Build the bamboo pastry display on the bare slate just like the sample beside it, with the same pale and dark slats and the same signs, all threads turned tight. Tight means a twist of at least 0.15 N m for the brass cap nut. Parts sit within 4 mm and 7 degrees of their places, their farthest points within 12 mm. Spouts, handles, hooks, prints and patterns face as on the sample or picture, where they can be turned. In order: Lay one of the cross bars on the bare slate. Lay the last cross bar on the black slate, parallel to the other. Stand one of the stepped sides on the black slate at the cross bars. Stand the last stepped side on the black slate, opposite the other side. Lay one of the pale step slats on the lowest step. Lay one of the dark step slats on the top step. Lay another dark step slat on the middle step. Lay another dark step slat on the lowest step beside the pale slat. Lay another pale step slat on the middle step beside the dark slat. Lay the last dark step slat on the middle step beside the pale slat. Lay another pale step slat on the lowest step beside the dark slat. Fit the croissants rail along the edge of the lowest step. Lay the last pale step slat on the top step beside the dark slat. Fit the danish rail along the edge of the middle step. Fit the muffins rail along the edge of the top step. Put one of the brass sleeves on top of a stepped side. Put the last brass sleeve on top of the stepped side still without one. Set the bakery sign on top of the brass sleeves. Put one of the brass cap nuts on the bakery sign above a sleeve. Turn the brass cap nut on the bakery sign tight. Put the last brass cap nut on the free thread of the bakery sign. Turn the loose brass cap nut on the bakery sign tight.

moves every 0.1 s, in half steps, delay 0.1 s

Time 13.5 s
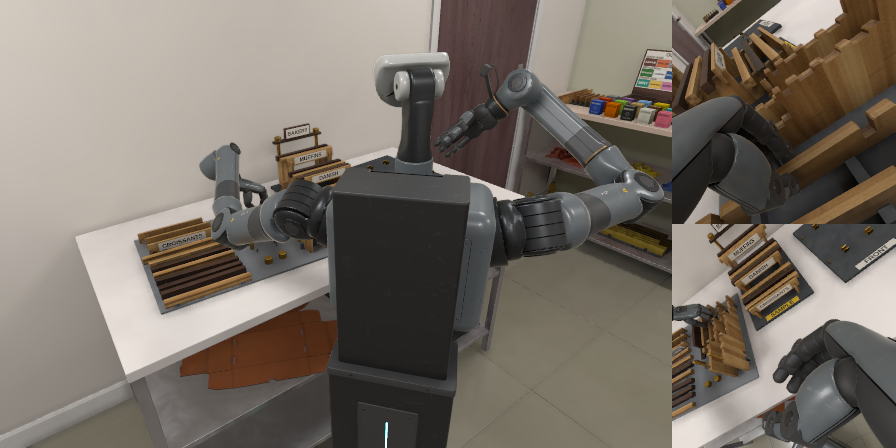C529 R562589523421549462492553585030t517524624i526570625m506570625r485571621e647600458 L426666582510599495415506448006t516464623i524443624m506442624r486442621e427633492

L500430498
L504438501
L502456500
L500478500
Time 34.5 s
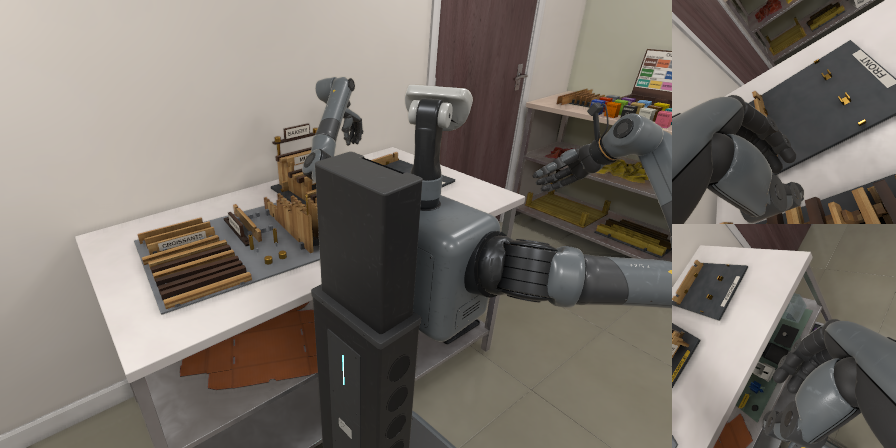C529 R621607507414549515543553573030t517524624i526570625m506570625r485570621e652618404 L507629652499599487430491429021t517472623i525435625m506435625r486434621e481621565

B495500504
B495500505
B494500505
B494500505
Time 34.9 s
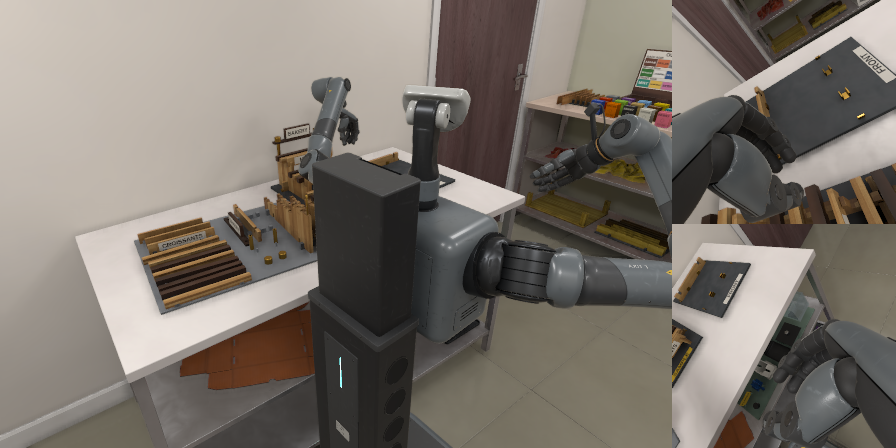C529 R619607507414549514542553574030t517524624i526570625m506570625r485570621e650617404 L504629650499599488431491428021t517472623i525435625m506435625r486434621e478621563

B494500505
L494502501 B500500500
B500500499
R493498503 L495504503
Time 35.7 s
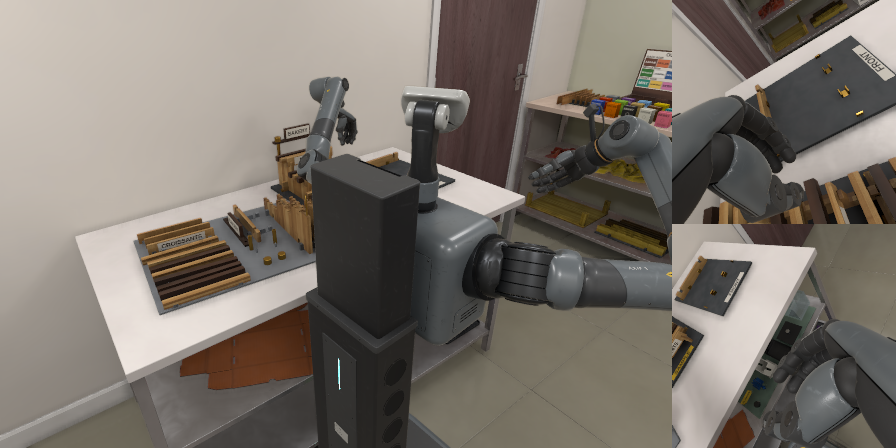C529 R618607506414548514542553574030t517524624i526570625m506570625r485570621e650618404 L502628649499599488431491428021t517472623i525435625m506435625r486434621e476621563

hold
hold
hold
L495504503
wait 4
L495500503
L495492503
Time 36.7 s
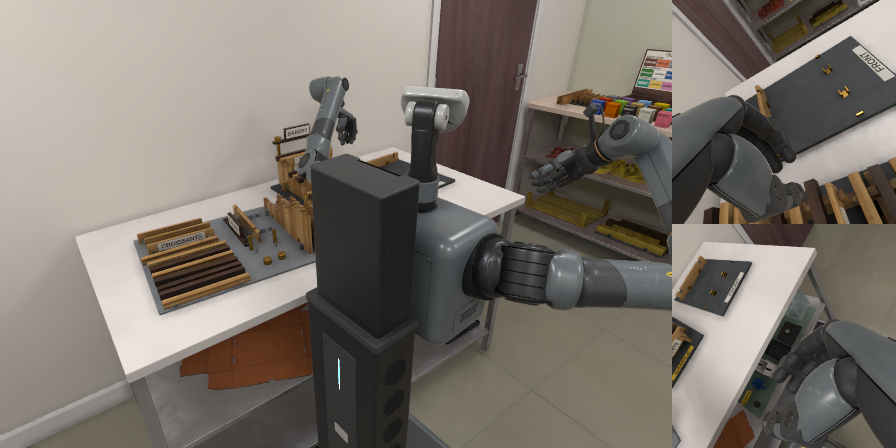C529 R618607506414549514542553574030t517524624i526570625m506570625r485570621e650618404 L502628649499599488431491428021t517472623i525435625m506435625r486434621e477621563

L495488503
L496488501
hold
hold
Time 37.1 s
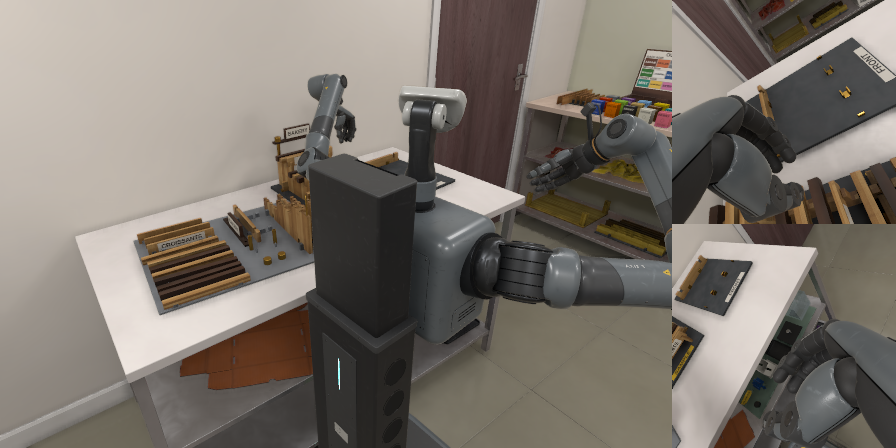C529 R617607506414549514542553574030t517524624i526570625m506570625r485570621e650618404 L501626650500599487431491428021t517472623i525435625m506435625r486434621e477619563

L502498498
hold
R500500500 L498500500
R500490498e500490498 L498490500e500488500
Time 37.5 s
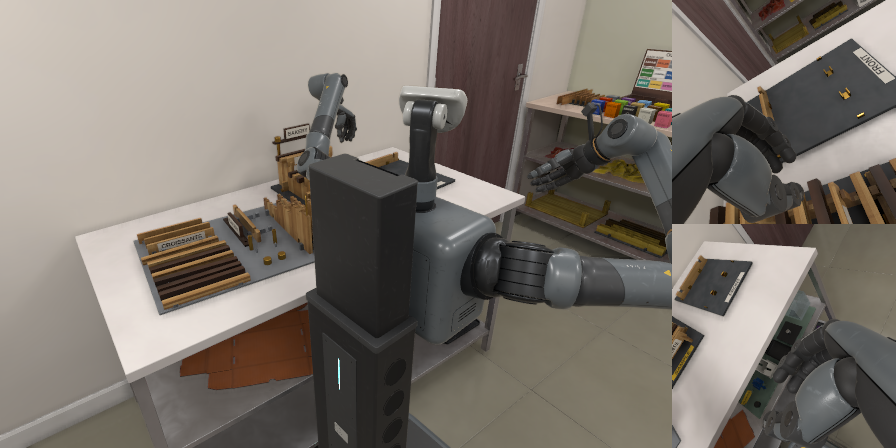C529 R617607506414549514542553574030t517524624i526570625m506570625r485570621e650618404 L501625650500599487431491428021t517472623i525435625m506435625r486434621e477619563

R500472498e500472498 L500472500e502470502
R500458498e500458500 L500456500e502458500
R500450500e500454502 L500448500e502452500
R500444500e501450504 L500444500e502446500
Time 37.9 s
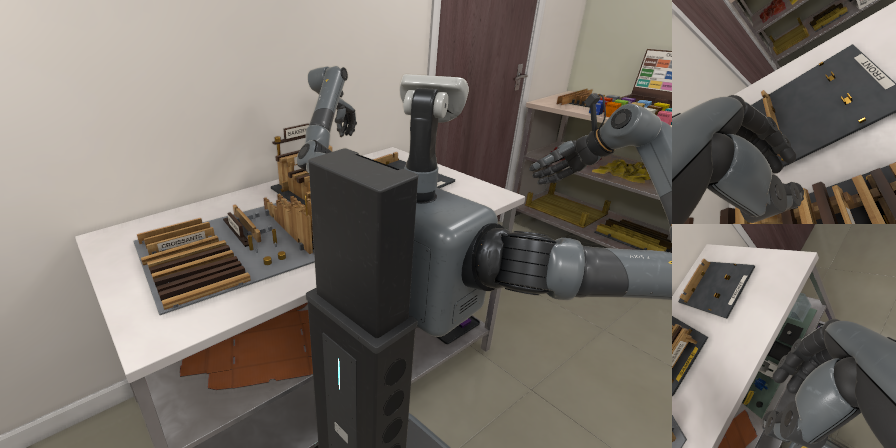C529 R618602506414549514542553574030t517524624i526570625m506570625r485570621e650612404 L501620650500599487431491428021t517472623i525435625m506435625r486434621e477613563

R500450500e500452502 L500450500e500452500
R500460500e500460500 L498460500e500460500
R500476500e499468496 L498476500e495472497
hold
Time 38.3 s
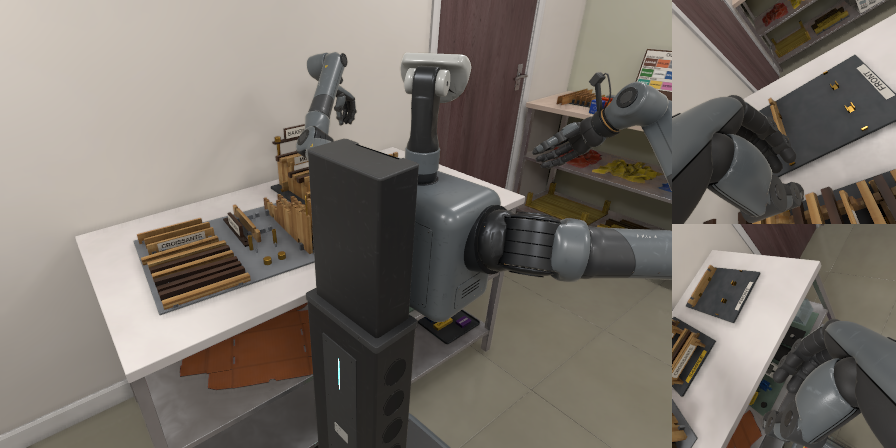C529 R617591506414549514542553574030t517524624i526570625m506570625r485570621e650602404 L501609650499599487431491428021t517472623i525435625m506435625r486434621e478603563

hold
hold
hold
hold
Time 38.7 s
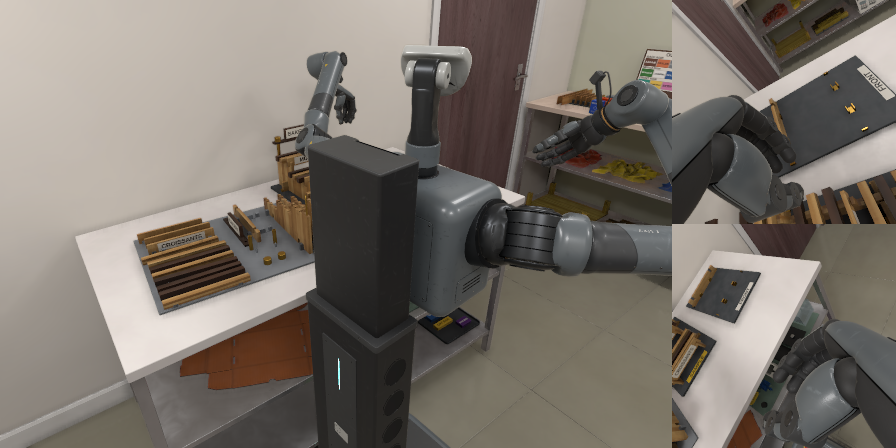C529 R618590506414549514542553574030t517524624i526570625m506570625r485570621e650600404 L501608650500599487431491428021t517472623i525435625m506435625r486434621e477601563

L500498498 B498500502
B491500506
B479500513
B466499521
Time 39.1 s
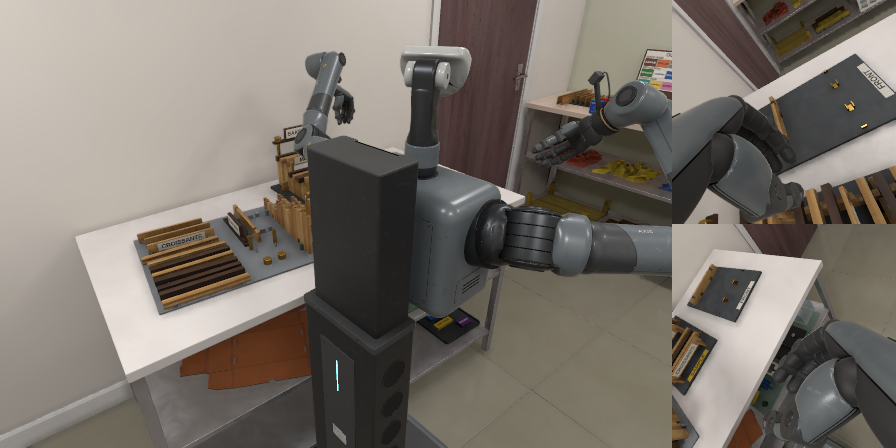C529 R616590506414548513541553574030t517524624i526570625m506570625r485570621e649600403 L498608648499599487432490428021t517472623i525435625m506435625r486434621e475601562

R489494494 L489494494 B454499529
B446498533
L495498497 B440498535
B436498537
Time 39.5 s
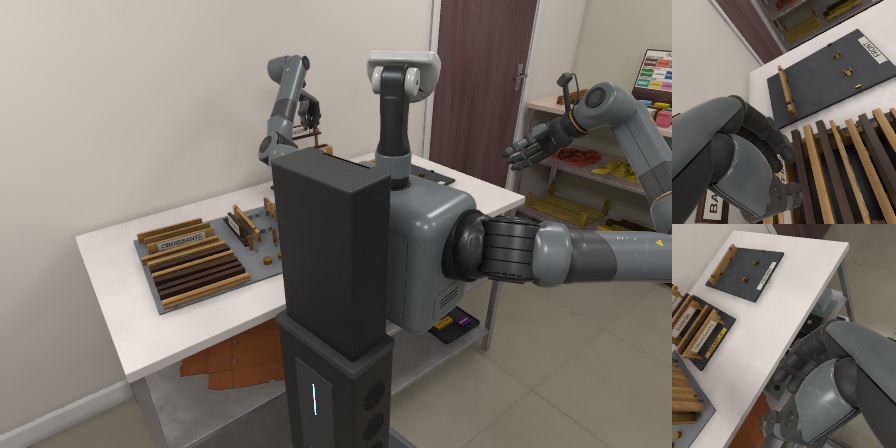C529 R593590499413549506534553578030t517524624i526570625m506570625r485570621e638600401 L464608631501599487438490422021t517472623i525435625m506435625r486434621e453601545

B437498536
B439498535
B442498533
B449499529
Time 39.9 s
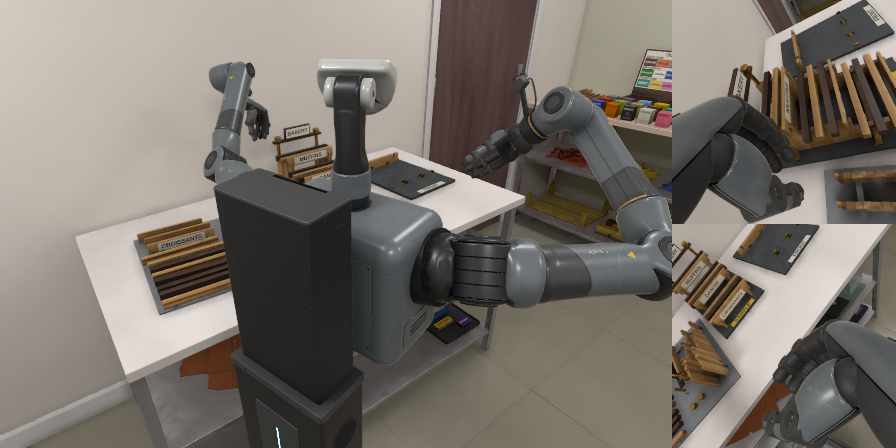C529 R567589488413549496526553581030t517524624i526570625m506570625r485570621e622600395 L424608604502599488447491416021t517472623i525435625m506435625r486434621e421601518

B460499523
B470499517
L509502506 B482500510
hold
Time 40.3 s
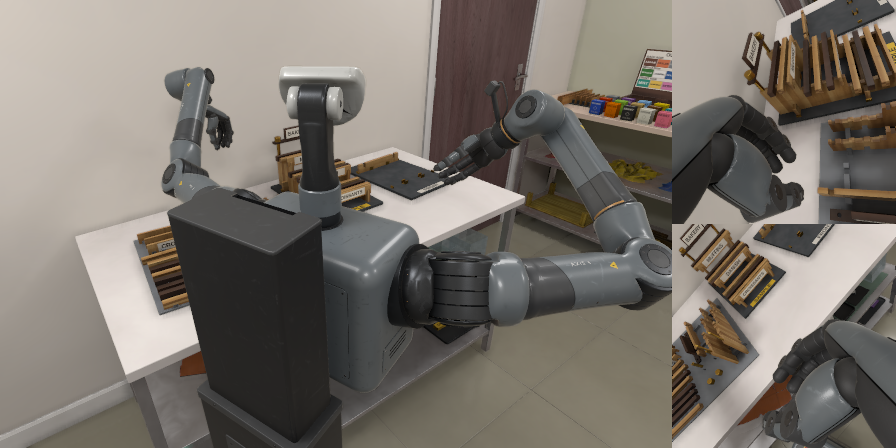C529 R551589479413549490520552583030t517524624i526570625m506570625r485570621e611600390 L400608586503599488453491412021t517472623i525435625m506435625r486434621e402601498

hold
hold
hold
R497498495
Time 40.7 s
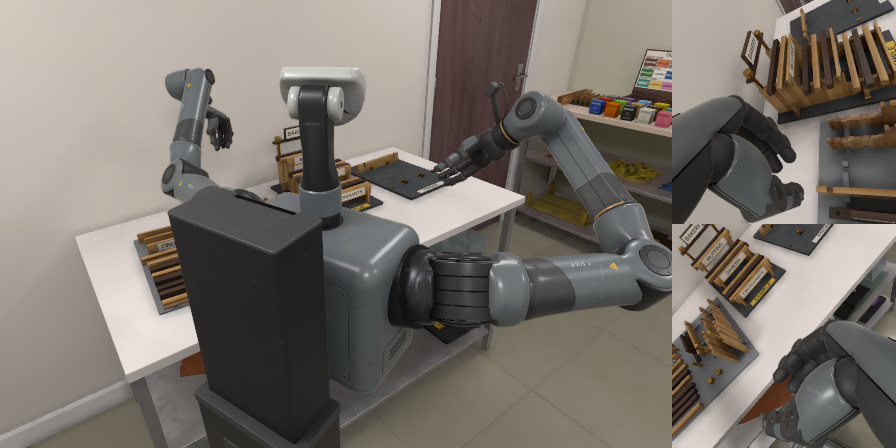C529 R552590480413549490520553582030t517524624i526570625m506570625r485570621e610600389 L402608587503599488453490412021t517472623i525435625m506435625r486434621e401601496

hold
hold
hold
hold
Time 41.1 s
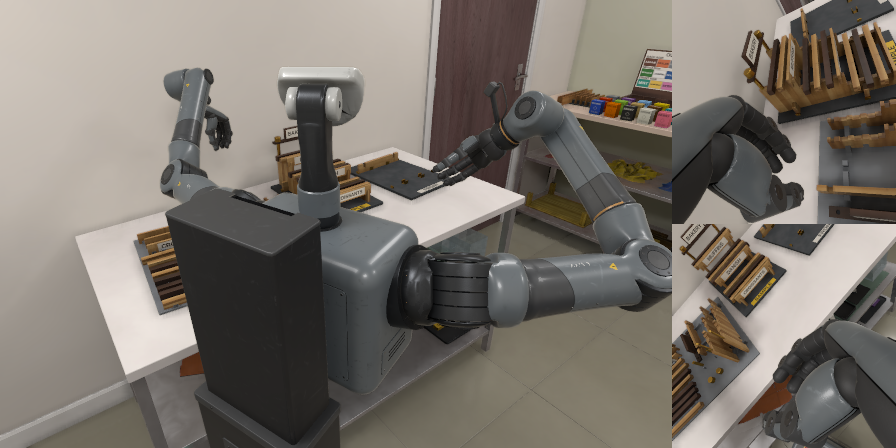C529 R551590479413549490520553583030t517524624i526570625m506570625r485570621e610600389 L401608586503599488453491412021t517472623i525435625m506435625r486434621e401601496

hold
L505518495500506500500
L514542491500514500500
L524574484498524502500
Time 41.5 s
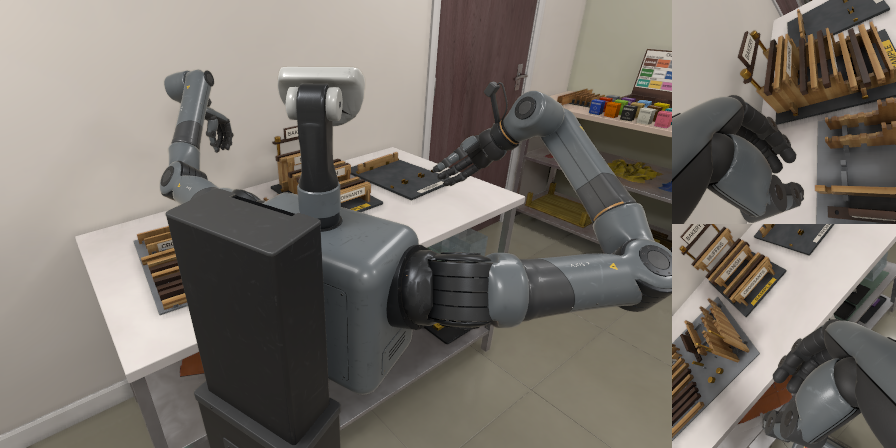C529 R551590479413549490520553583030t517524624i526570625m506570625r485570621e610600389 L402611585502599488450491414021t517472623i525435625m506435625r486434621e401602496

L529596479498532502500
L533610476498536502500
L533612476498536502500
L533608478498536502500
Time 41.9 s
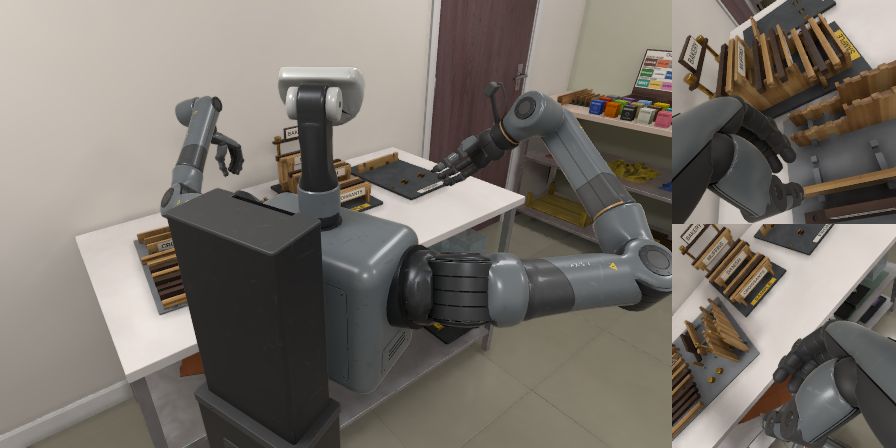C529 R551590479413549490520553583030t517524624i526570625m506570625r485570621e610600389 L408632581498599486431489428021t517472623i525435625m506435625r486434621e399615492

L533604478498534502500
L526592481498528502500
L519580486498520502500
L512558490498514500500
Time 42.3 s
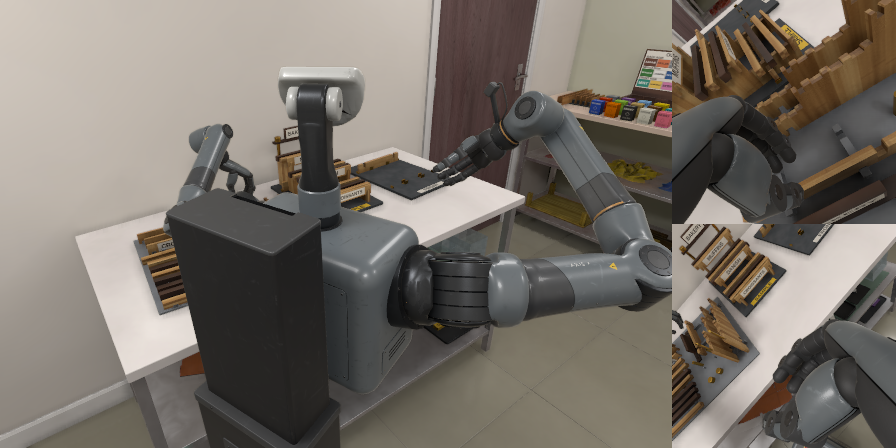C529 R551590479413549490520553583030t517524624i526570625m506570625r485570621e610600389 L414653577493599486417487446021t517472623i525435625m506435625r486434621e400626489

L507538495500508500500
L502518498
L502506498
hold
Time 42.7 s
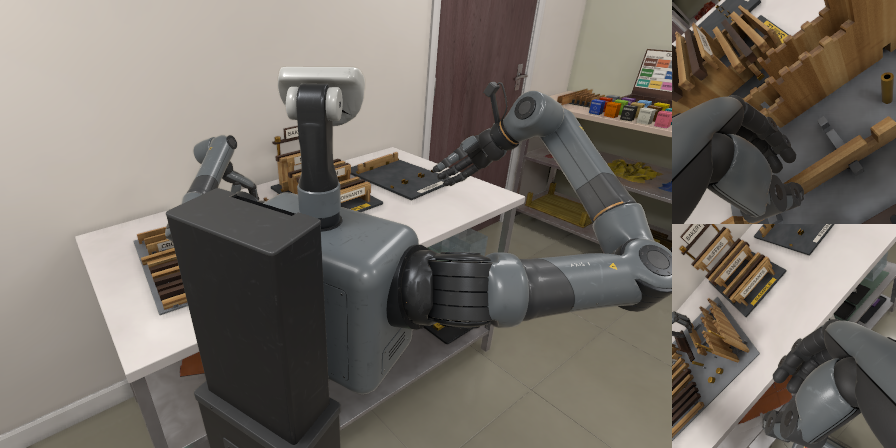C529 R551590479413549490520553583030t517524624i526570625m506570625r485570621e610600389 L415660576492599486414486450021t517472623i525435625m506435625r486434621e401629487

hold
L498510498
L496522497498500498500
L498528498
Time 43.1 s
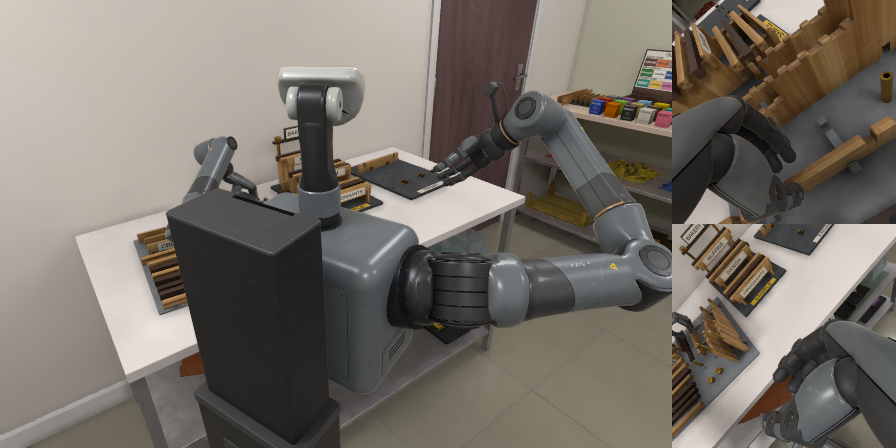C529 R551590479413549490520553583030t517524624i526570625m506570625r485570621e610600389 L415662575492599486414486450021t517472623i525435625m506435625r486434621e401630487

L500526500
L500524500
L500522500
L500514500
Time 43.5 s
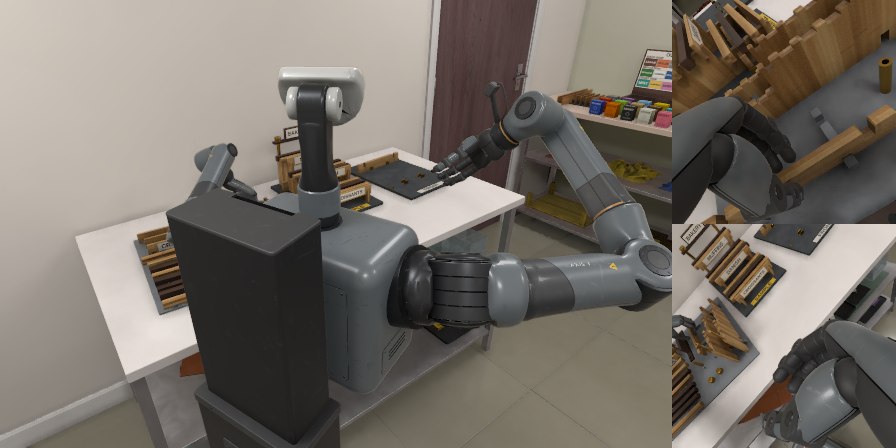C529 R551590479413549490520553583030t517524624i526570625m506570625r485570621e610600389 L415667575493599485414487450021t517472623i525435625m506435625r486434621e402631486

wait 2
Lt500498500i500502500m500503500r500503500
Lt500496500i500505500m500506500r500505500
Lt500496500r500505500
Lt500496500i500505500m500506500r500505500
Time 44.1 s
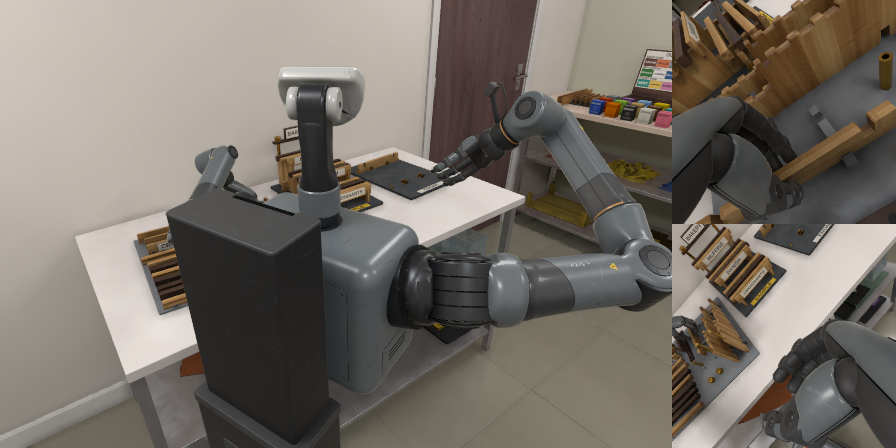C529 R551590479413549490520553583030t517524624i526570625m506570625r485570621e610600389 L415668575493599485414487450017t517470623i525437625m506437625r486437621e402632486

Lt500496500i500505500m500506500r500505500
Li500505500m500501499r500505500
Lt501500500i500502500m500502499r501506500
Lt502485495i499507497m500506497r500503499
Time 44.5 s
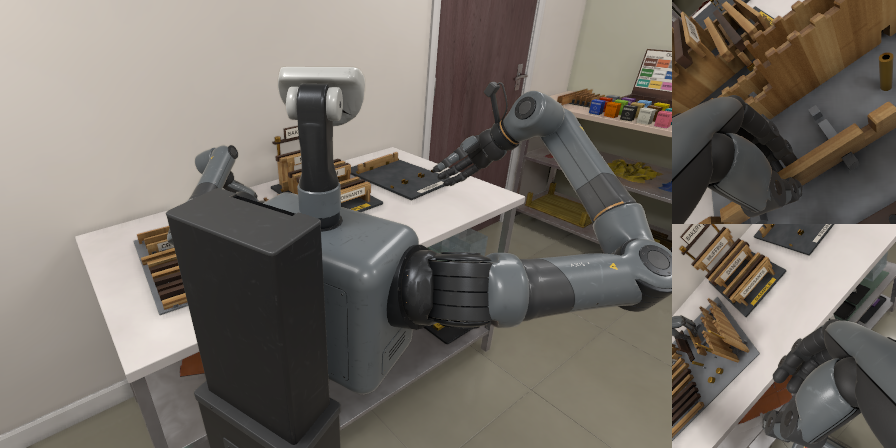C529 R552590479413549490520553583030t517524624i526570625m506570625r485570621e610600389 L416668575493599486414487450010t517468624i524442625m506442626r486442621e402632486

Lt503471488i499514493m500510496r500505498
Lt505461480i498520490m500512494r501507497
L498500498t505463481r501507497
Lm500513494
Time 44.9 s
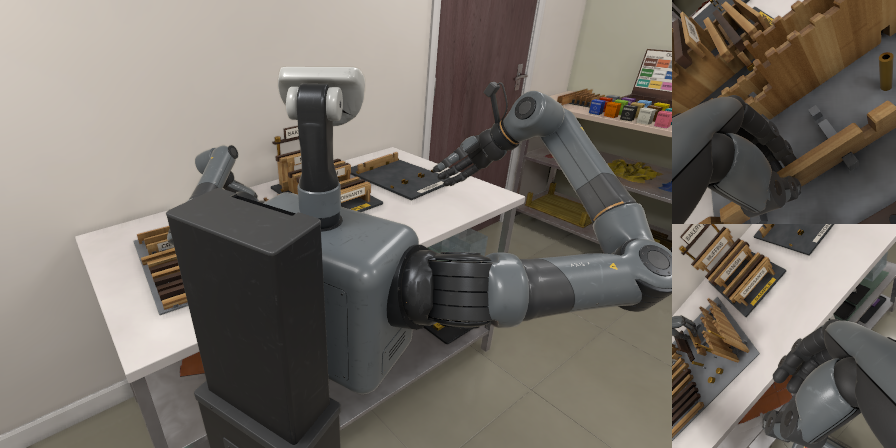C529 R552590479413549490520553583030t517524624i526570625m506570625r485570621e610600389 L416668576493599486414487450006t516466623i524443624m506443625r487443621e402632486

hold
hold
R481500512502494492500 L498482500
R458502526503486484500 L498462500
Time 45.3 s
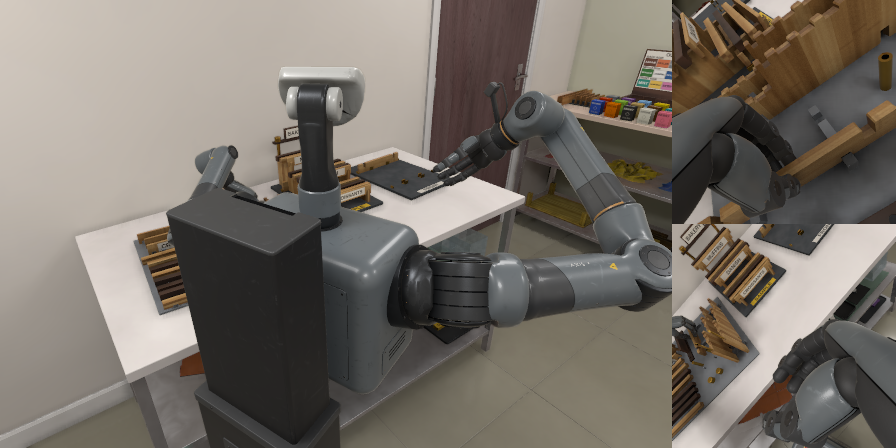C529 R552590479413549490520553583030t517524624i526570625m506570625r485570621e610600389 L416669575493599486414487451006t516465623i524443624m506443625r487443621e402632486

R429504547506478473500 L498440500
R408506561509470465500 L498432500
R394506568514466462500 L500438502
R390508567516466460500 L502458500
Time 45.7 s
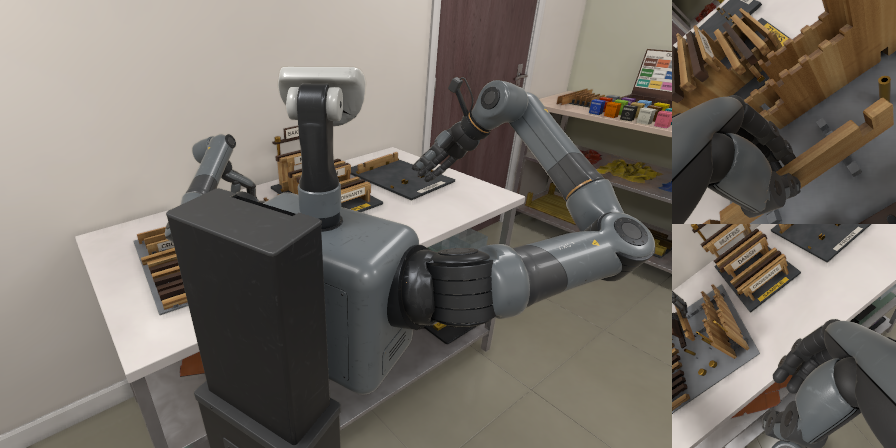C529 R538591488426564480515546588030t517524624i526570625m506570625r485570621e606595407 L415657575493599486414487450006t517465623i524443624m506443625r487444621e401628487

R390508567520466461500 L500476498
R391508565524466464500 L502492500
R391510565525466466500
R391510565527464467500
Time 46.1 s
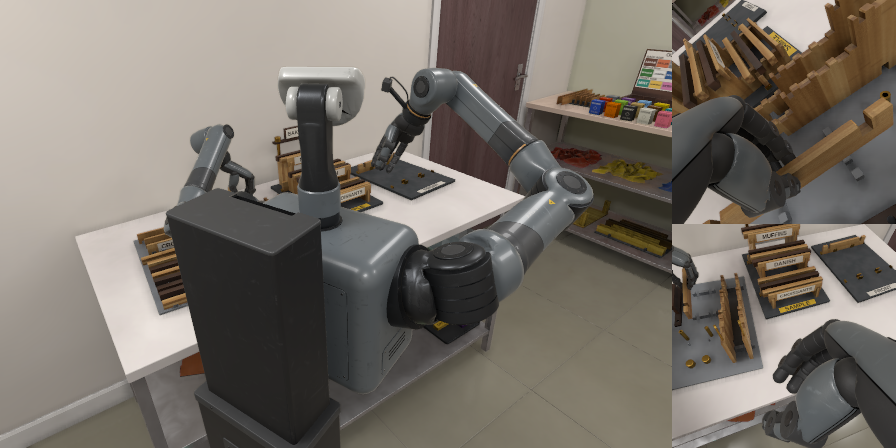C529 R516594502454585474502530595030t517524624i526570625m506570625r485570621e590584429 L415651575493599486414487450006t517465623i524443624m506443625r487444621e400626489

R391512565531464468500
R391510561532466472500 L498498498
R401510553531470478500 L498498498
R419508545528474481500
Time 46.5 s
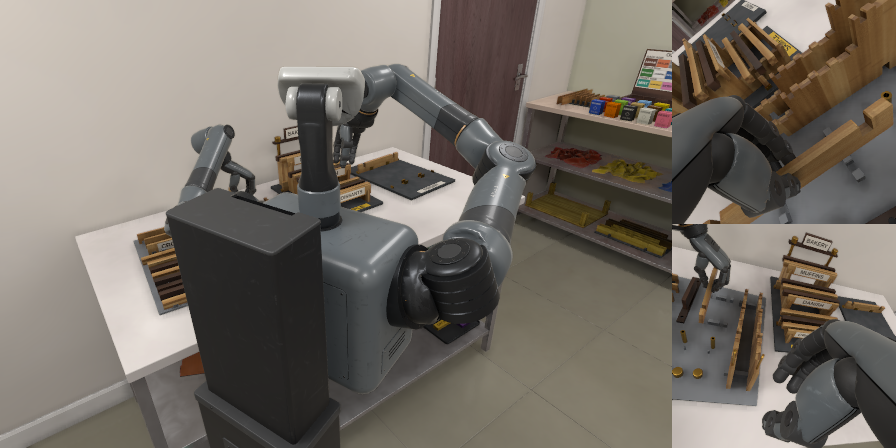C529 R493597516482597484481512597030t517524624i526570625m506570625r485570621e569576443 L415652575493599485414487450006t517465623i524443624m506443625r487444621e401626489

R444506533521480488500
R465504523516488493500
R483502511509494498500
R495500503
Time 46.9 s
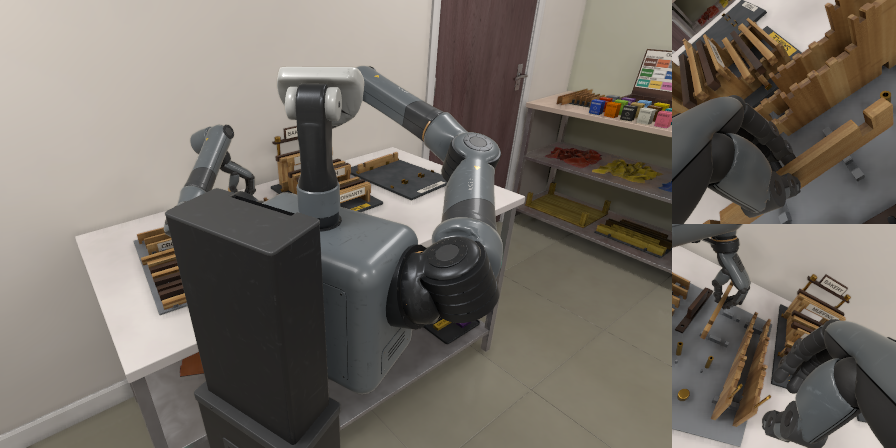C529 R480599524494600498467500595030t517524624i526570625m506570625r485570621e557574447 L415652575493599485414487450006t517465623i524443624m506443625r487444621e401626489

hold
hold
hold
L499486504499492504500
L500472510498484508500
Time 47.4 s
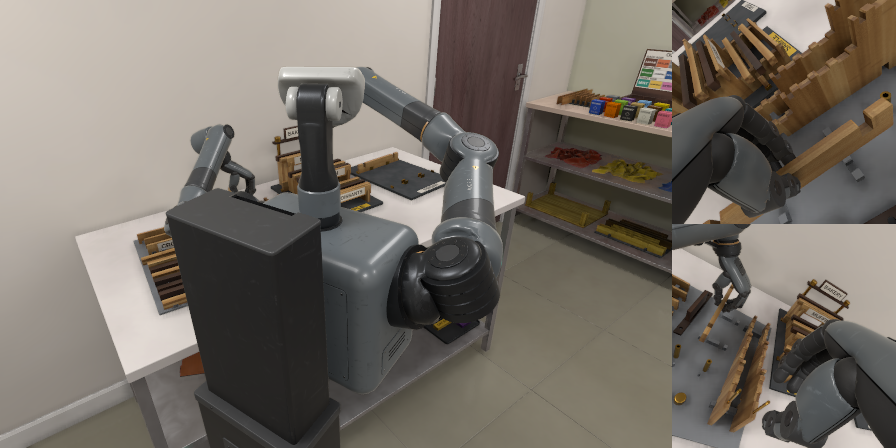C529 R480599525494600499466499594030t517524624i526570625m506570625r485570621e557574447 L415651575493599485414487450006t517465623i524443624m506443625r487444621e401626489

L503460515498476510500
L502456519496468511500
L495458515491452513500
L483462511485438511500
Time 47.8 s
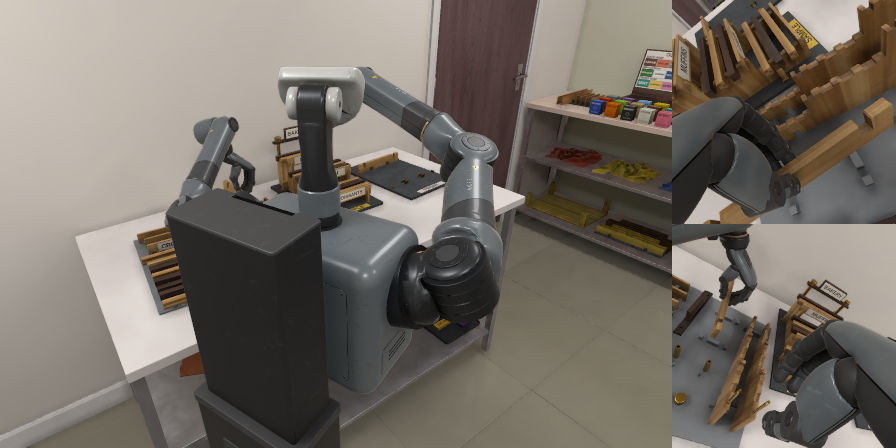C529 R480599525494600499466499594030t517524624i526570625m506570625r485570621e557574447 L415644578490598482425480437006t517465623i524443624m506443625r487444621e401622491

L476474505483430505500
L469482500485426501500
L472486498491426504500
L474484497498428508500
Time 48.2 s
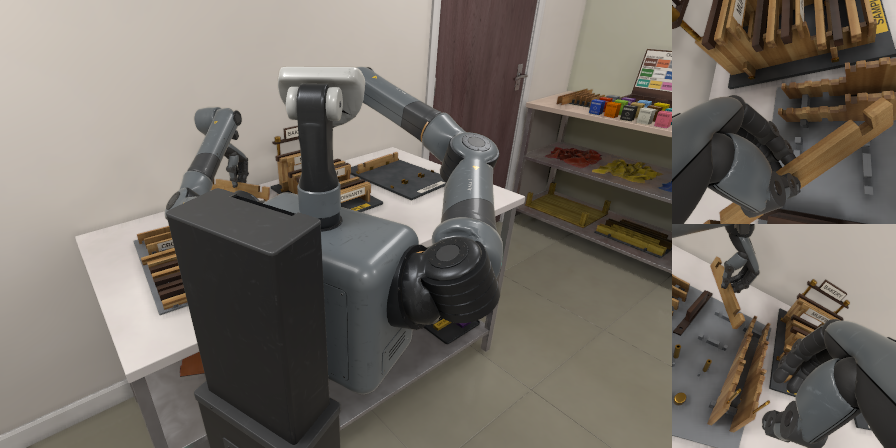C529 R480599525494600499466499594030t517524624i526570625m506570625r485570621e557574447 L411638579498594467466468412006t517465623i524443624m506443625r487444621e401619492

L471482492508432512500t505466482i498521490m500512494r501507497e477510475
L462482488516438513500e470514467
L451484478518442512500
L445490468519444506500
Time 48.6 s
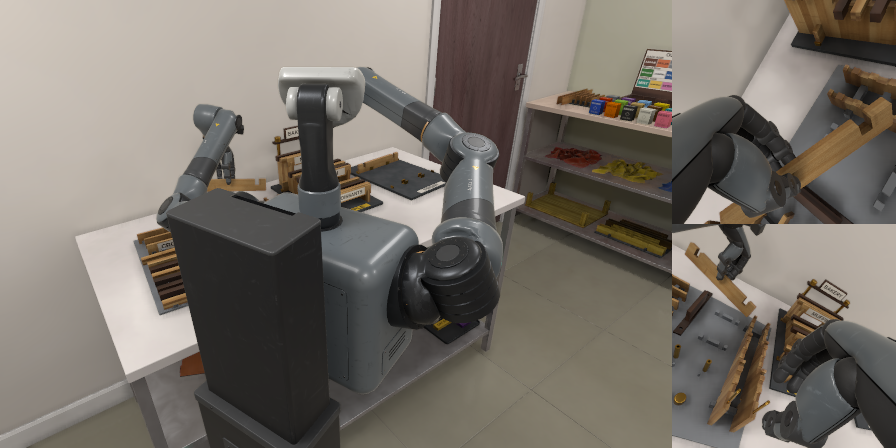C529 R480599525494600499467499594030t517524624i526570625m506570625r485570621e557574447 L404634578507596473516472405006t517465623i524442624m506443625r487444621e397621488

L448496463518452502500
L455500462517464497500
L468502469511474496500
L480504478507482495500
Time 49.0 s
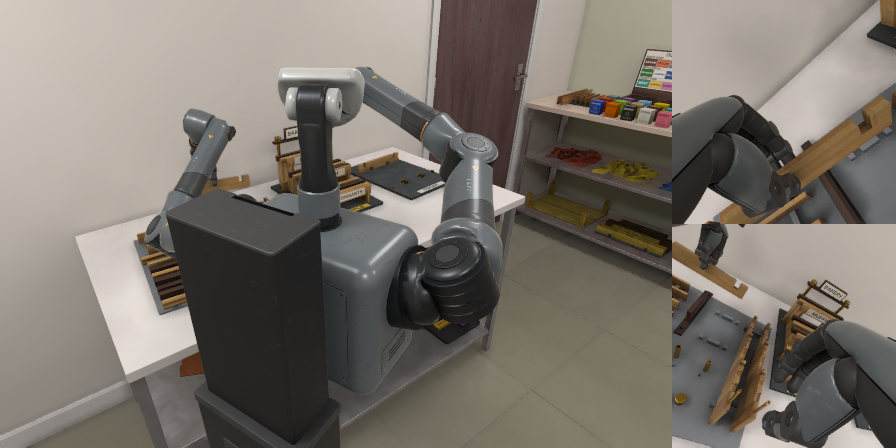C529 R480599525494600499466499594030t517524624i526570625m506570625r485570621e557574447 L393633572512599490549485414005t517464622i524442624m506443625r487444621e392629478

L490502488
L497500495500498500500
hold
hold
